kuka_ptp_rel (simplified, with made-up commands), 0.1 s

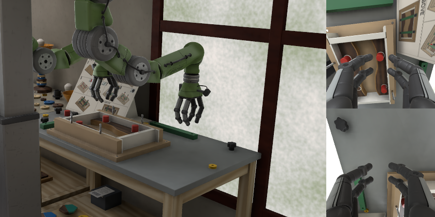R joints 0 3 43 57 134 129 -46, 540 -200 894, 0 0 -100, -100 0 0, 36, tips 18 -26 146, 18 26 147, -18 26 146, -18 -26 146. L joints -1 -23 59 75 125 142 -61, 441 185 924, 0 -1 -100, 99 -13 0, 35, tips 18 25 147, 18 -26 147, -18 -25 147, -18 25 147. Torso joints 790. Base. Camera -701 -1203 1333, 71 66 -24, 68 -73 4

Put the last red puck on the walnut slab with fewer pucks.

R: GRIP(36.4)
L: PTP_REL {A1 4.12, A2 1.82, A3 -1.77, A4 0.35, A5 -0.45, A6 0.67, A7 7.12}
L: GRIP(34.5)
